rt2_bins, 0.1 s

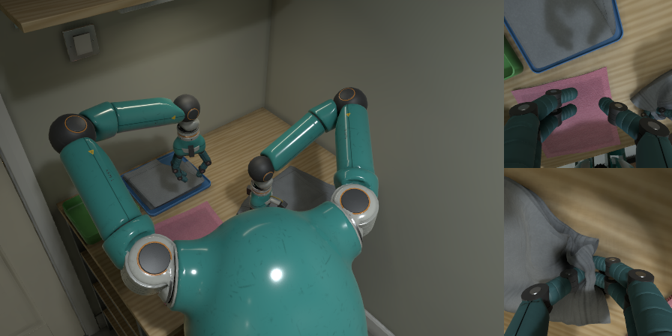R 354 -129 819, 9 -10 -99, -66 74 -14, 2, tips 0 -9 145, 12 10 147, -12 10 147. L 466 59 959, 0 0 -100, -8 -100 0, 26, tips 0 22 145, 12 -21 146, -12 -21 146. Base. Camera -436 239 1820, 68 -28 -67, -35 -94 4

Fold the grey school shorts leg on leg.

0 128 128 129 128 128 128 254 128 128 128 128 128 128 128 128 128 128 128 128 128 128 128 202 128 128 128 128 128 128 128 128 128 128 128 128
